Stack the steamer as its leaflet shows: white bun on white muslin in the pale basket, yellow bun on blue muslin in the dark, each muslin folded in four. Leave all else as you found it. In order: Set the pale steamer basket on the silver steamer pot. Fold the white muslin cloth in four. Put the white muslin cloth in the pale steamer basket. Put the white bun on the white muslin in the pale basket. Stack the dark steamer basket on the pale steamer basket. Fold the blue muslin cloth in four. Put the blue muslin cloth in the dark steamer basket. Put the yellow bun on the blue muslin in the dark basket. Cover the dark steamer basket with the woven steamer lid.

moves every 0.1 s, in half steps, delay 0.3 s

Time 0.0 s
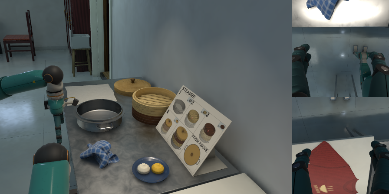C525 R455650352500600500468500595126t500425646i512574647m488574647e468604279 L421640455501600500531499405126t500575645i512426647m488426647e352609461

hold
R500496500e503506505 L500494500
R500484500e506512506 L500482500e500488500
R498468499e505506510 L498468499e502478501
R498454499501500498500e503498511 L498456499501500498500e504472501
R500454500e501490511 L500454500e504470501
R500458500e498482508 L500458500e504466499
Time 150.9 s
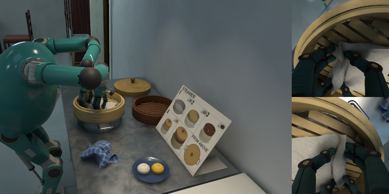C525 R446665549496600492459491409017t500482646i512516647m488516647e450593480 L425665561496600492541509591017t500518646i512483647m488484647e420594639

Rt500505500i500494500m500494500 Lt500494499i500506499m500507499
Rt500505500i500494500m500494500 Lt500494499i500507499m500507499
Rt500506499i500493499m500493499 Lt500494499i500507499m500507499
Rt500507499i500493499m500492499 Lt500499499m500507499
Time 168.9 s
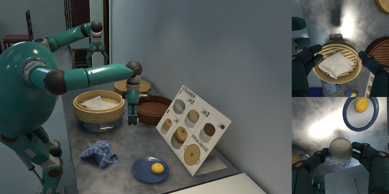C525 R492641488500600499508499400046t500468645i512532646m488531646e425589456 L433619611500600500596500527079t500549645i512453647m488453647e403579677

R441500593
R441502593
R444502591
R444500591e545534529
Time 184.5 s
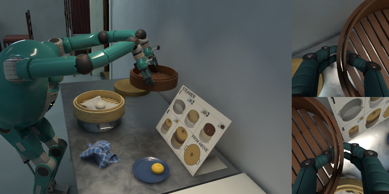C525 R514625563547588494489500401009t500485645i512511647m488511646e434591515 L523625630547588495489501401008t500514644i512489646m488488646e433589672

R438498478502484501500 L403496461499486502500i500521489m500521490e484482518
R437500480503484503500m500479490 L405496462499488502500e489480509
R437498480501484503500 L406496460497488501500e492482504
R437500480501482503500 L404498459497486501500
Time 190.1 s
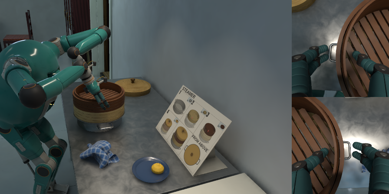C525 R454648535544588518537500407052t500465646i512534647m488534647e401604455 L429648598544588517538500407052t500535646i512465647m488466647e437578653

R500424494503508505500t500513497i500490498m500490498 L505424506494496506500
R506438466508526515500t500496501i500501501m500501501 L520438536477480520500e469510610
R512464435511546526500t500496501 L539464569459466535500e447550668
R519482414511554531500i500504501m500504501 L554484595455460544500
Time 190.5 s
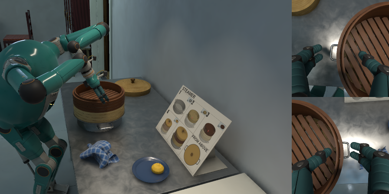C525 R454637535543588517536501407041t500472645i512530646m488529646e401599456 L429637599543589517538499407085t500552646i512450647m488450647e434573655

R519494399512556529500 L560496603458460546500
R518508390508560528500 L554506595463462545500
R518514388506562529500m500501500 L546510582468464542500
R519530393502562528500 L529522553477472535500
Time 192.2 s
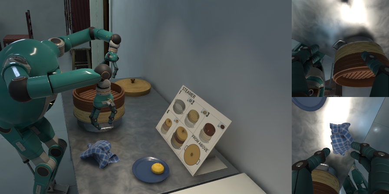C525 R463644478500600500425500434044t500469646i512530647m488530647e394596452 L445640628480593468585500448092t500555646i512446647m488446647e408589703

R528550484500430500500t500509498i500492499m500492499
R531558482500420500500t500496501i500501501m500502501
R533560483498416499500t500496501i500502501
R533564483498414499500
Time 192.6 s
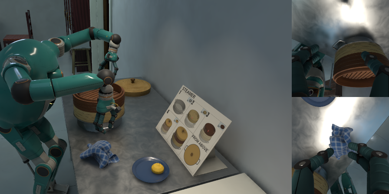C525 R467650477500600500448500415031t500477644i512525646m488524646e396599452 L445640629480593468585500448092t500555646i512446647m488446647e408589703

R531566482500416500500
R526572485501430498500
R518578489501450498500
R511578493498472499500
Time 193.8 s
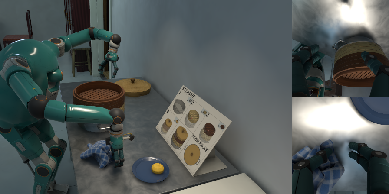C525 R477689471500600500541500409035t500474645i512526647m488526647e404618460 L445640628480593468585500448092t500555646i512446647m488446647e408589703

R490504524
R493508515e499496496
R498510506 Le499494502
R500510500
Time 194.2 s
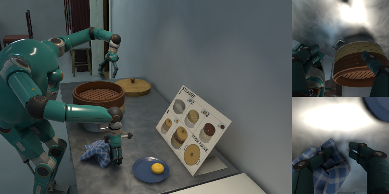C525 R475690476500600500541500409035t500474645i512526647m488526647e403618459 L445640629480593468585500448092t500555646i512446647m488446647e408589703

Rt500498501
hold
Rt500497501
R500506500
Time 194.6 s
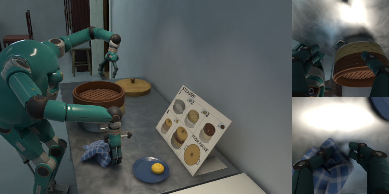C525 R474691478500600500541500409034t500475645i512526647m488526647e403618458 L445640629481593468585500448092t500555646i512446647m488446647e407589703

R500494500
R500480500500498500500t500497502
R499470504500488500500t500499501
R496470511500474500500t500501500
R497480516500464500500
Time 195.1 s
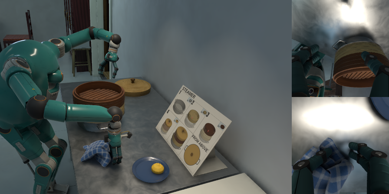C525 R474690478500600500541500409036t500472645i512526647m488526647e403618458 L445640628480593468585500448092t500555646i512446647m488446647e407589703

R498488518500460500500
R498494514500464500500
R497498510500474500500
R498500506500486500500
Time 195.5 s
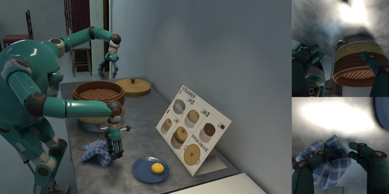C525 R474685480500600500556500417036t500472646i512526647m488526647e403615458 L445640629480593468585500448092t500555646i512446647m488446647e407589703

hold
hold
hold
hold
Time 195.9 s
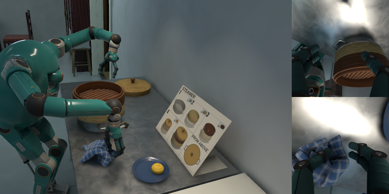C525 R473684482500600500572500430036t500473646i512526647m488526647e403615458 L445640628480593468585500448092t500555646i512446647m488446647e407589703

R497504501501492503500
R496510505501486503500
R494514505501482503500
R494516505503482503500
R496520505503488503500
R499524504502492501500
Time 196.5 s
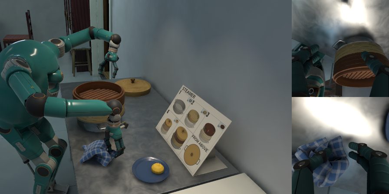C525 R473685483499600501575501434036t500473646i512526647m488526647e403615458 L445640629480593468585500448092t500555646i512446647m488446647e407589703

R499524502500496500500
R498520499
R498512499
hold
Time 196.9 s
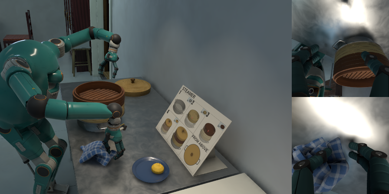C525 R472689484497600502582504443036t500473646i512526647m488526647e404617458 L445640628480593468585500448092t500555646i512446647m488446647e407589703

hold
hold
Rt500505500i500495500m500495500
hold
Ri500495500m500495500
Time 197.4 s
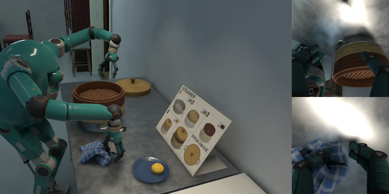C525 R472690484497600503582504443035t500473645i512526647m488526647e404618459 L445640629480593468585500448092t500555646i512446647m488446647e407589703

Rt500504500i500495500m500495500
R501510498t500504500i500495500m500495500
Rt500504500i500495500m500495500
Rt500504501i500495500m500495500
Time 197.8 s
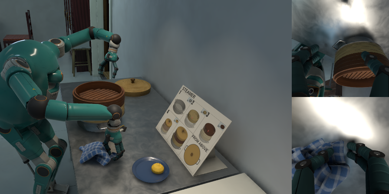C525 R472691484497600503582504443027t500477645i512521647m488521647e404618459 L445640629480593468585500448092t500555646i512446647m488446647e407589703

Ri500495500m500495500
Rt500503501i500495500m500495500
Rt500504500i500495500m500495500
Rt500504500i500495500m500495500
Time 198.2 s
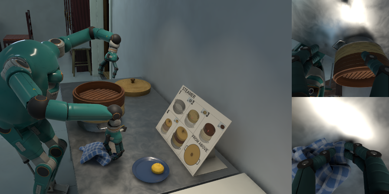C525 R472690484497600503582504443016t500482645i512516647m488515647e404618459 L445640629480593468585500448092t500555646i512446647m488446647e407589703

Rt500504501i500495500m500495500
R499510497t500503501i500495500m500495500
Rt500503501i500494500m500495500
Rt500498501i500494500m500494500
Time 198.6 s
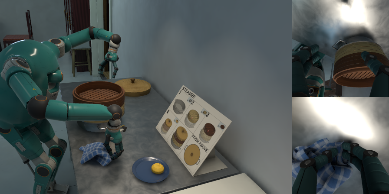C525 R472690484497600503582504443006t500487645i512510647m488510647e404618459 L445640629480593468585500448092t500555646i512446647m488446647e407589703

Ri500494500m500494500
Rt500504499i500496498m500495498
Rt500516493i500489494m500488493
Rt500525487i500482490m500482489
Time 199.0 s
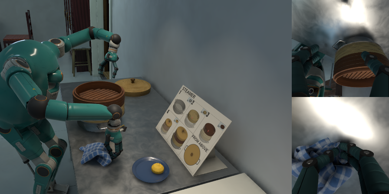C525 R472690484497600503582504443000t500489645i512505647m488506647e404618459 L445640629480593468585500448092t500555646i512446647m488446647e407589703

Rt500527485i500480488m500479488
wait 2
R499488497
R499464497
R500430500
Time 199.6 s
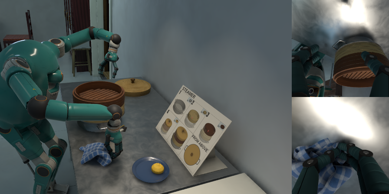C525 R472691484497600503582504443000t500491644i512503646m488503646e404618459 L445640629480593468585500448092t500555646i512446647m488446647e407589703

R499408502
R500396500
R500394500
R500392500
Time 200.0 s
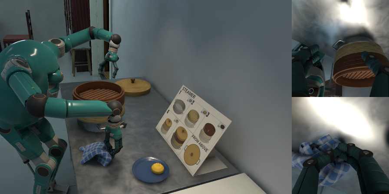C525 R472683484497600502582503443000t500491644i512503646m488503646e403614458 L445640628480593468585500448092t500555646i512446647m488446647e407589703

R499392502
R497390501
R493392502502504501500
R479398502500510500500
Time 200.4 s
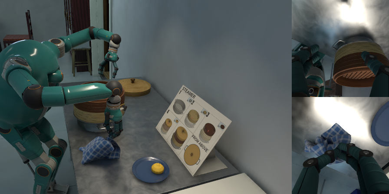C525 R472662483498600502582503443000t500491644i512503646m488502646e403605457 L445640628480593468585500448092t500555646i512446647m488446647e407589703

R461402503499514502500e479444493
R440414504499522502500e461440484
R423426505500528500500m500482490
R414436506500532500500
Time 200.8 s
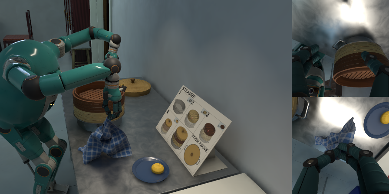C525 R470635484498600502580503440000t500491644i512503646m488501646e403595457 L445640629480593468585500448092t500555646i512446647m488446647e407589703

R410440507499534502500
R410440507499534502500
R410440507500534500500
R408442511500534500500
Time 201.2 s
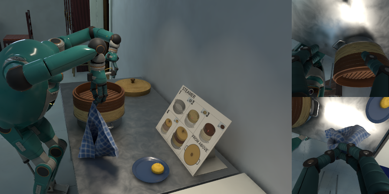C525 R454618485499600502566502425000t500491644i512503646m488501646e391585452 L445640628480593468585500448092t500555646i512446647m488446647e407588703

R409446517499534502500
R412456533499536502500e451474495
R415468551500538500500e460474500
R421482571502536501500e482482503
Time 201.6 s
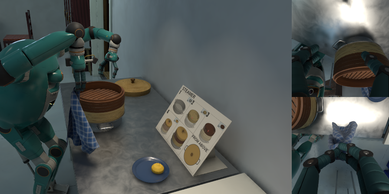C525 R433605486500600501545501411000t500492644i512503646m488501646e378579448 L445640628480593468585500448092t500555646i512446647m488446647e407588703

R430494583501534503500e506486506
R439500581501532503500 L500500500
R445500575502528501500
R457500558502522501500
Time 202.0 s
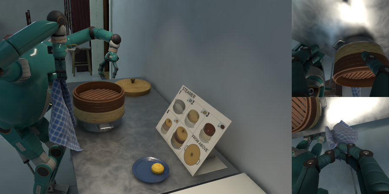C525 R414598497500600500519500402000t500492644i512503646m488501646e370574448 L445640629480593468585500448092t500555646i512446647m488446647e407589703

R471500539501516503500
R487500521
R498500508
hold
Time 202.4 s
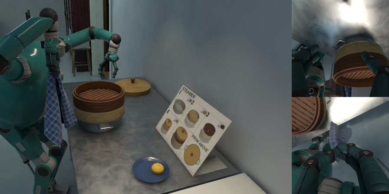C525 R402598512501600499498499400000t500492644i512504646m488501646e374571450 L445640629480593468585500448092t500555646i512446647m488446647e407589703

hold
hold
hold
hold
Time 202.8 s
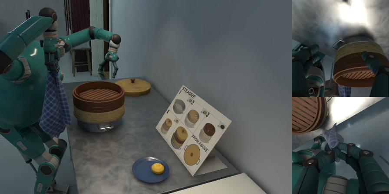C525 R400598514500600500494500400000t500492644i512504646m488501646e376570451 L445640629480593468585500448092t500555646i512446647m488446647e407589703

B498502503
B491506510
B482512520
B474518529
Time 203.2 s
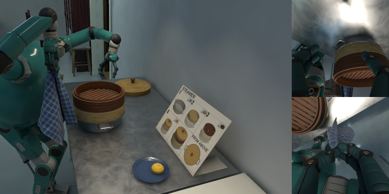C525 R400598514500600500494500400000t500492644i512504646m488501646e376570451 L445640629480593468585500448092t500555646i512446647m488446647e407589703

B466523537
B460527543
B456530548
R496500501501500498500 B453531551
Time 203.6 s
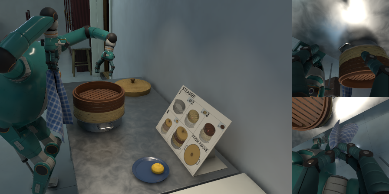C525 R398598523499600500500500400000t500492644i512504646m488501646e376570458 L436640639482593467588500453092t500555646i512446647m488446647e394589712

B452532553
B453531552
B456529548
B460527544
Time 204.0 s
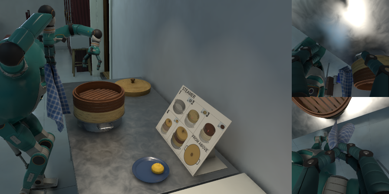C525 R386598546500600500514500401000t500492644i512503646m488501646e375570478 L408640666487593465594500466092t500555646i512446647m488446647e355589732

R503500497 B466523538
B473518530
B481513521
B490507512
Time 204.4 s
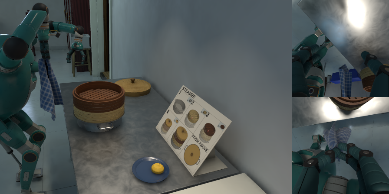C525 R371598567500600500529500404000t500492644i512503646m488501645e370570498 L374640690493593463598500481092t500555646i512446647m488446647e313589747

hold
hold
hold
hold
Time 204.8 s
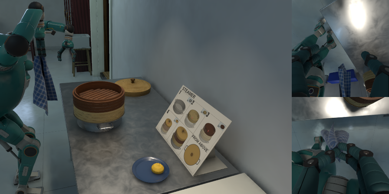C525 R363597576500600500536500407000t500492644i512503646m488501645e367570507 L357640698496593462599500487092t500555646i512446647m488446647e293589751

hold
hold
hold
hold
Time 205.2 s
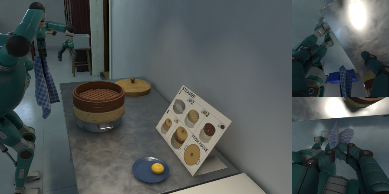C525 R364598575500600500536500407000t500492644i512503646m488501645e367570507 L359640698495593463599500487092t500555646i512446647m488446647e293589751

hold
hold
hold
hold
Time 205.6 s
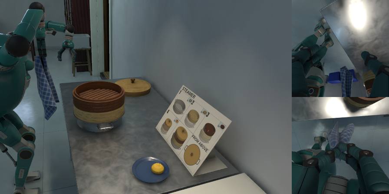C525 R364598575500600500536500407000t500492644i512503646m488501645e367570507 L358640698495593463599500487092t500555646i512446647m488446647e293589751

hold
hold
hold
hold
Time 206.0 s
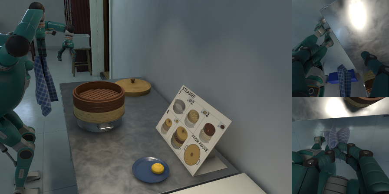C525 R364598575500600500536500407000t500492644i512503646m488501645e367570507 L358640698495593463599500487092t500555646i512446647m488446647e293589751

hold
hold
hold
hold
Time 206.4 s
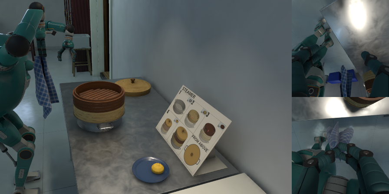C525 R364598575500600500536500407000t500492644i512503646m488501645e367570507 L358640698495593463599500487092t500555646i512446647m488446647e293589751

hold
hold
hold
hold
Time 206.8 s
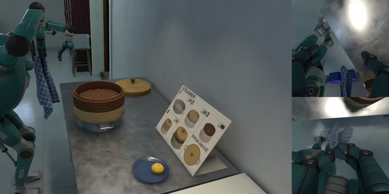C525 R364598575500600500536500407000t500492644i512503646m488501645e367570507 L358640698495593463599500487092t500555646i512446647m488446647e293589751

hold
hold
hold
hold
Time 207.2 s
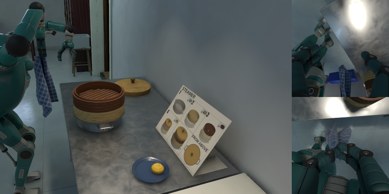C525 R364598575500600500536500407000t500492644i512503646m488501645e367570507 L358640698495593463599500487092t500555646i512446647m488446647e293589751

hold
hold
R498506514500486500500 L501502504504496499500
R497512529500470500500 L503502511511492499500
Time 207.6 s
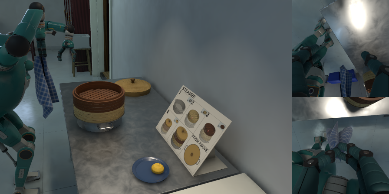C525 R364598575500600500536500407000t500492644i512503646m488501645e367570507 L358640698495593463599500487092t500555646i512446647m488446647e293589751

R494520544500454500500 L504504520517488499500
R493526556500440500500 L503508524521486498500
R492530565501432498500 L504508528521488498500
R493532569501430498500e548496568 L505508531517490499500
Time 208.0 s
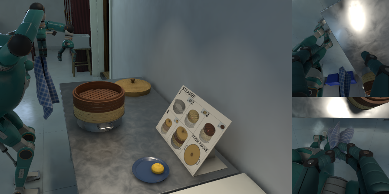C525 R364599578500600500546500411000t500492644i512503646m488501646e370570510 L359640699497594466600500490092t500555646i512446647m488446647e293588751

R493534569500428500500 L505508531511494499500
R493540567502430501500 L506508529506496500500
R498562560502442501500 L503508524502498501500
R505586552500456500500 L502506520
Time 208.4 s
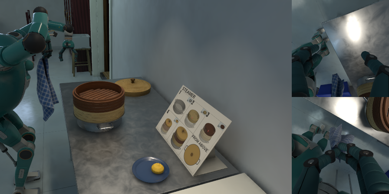C525 R362605592500600500583500444000t500492644i512504646m488501646e381569523 L360642706500598480600500500092t500555646i512446647m488446647e293587751

R509600537501476498500e531548535 L503504511
R511606524e522550517 Le502502501
R514606517e520558509
R514608515500500500500e519562512
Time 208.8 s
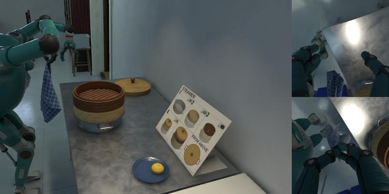C525 R361619605500600499599500486000t500493644i512504646m488501646e391576539 L360644711500598482600500502092t500555646i512446647m488446647e291588751

R517606520501498498500e517564520
R519604527501496496500e516562524
R523598539502494492500
R531590549504490489500
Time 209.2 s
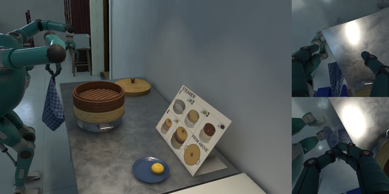C525 R364643610500600499599500489000t500493644i512504646m488501646e396588543 L361644712500598483600500501092t500555646i512446647m488446647e291588751

R536582560505486485500
R540574567505484483500
R548560574506482481500
R556548576506480481500
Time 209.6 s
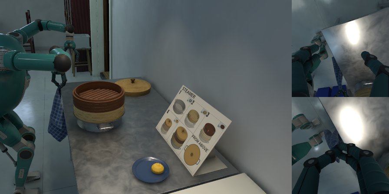C525 R368662617503600500600497493000t500493644i512504646m488501646e399602551 L361644712500598483600500501092t500555646i512446647m488446647e291588751

R565530579505480485500
R573514582504480487500
R575504580505480485500
R574502578505480485500
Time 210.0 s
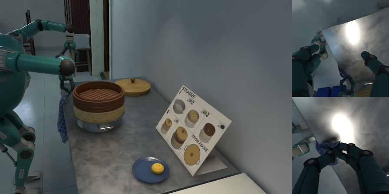C525 R379679635516598506598483508000t500493644i512504646m488501646e400611563 L361644712500598483600500501092t500555646i512446647m488446647e292588751

R576500578504480487500
R575502580504480487500
R575502580504482487500
R576502578504482487500
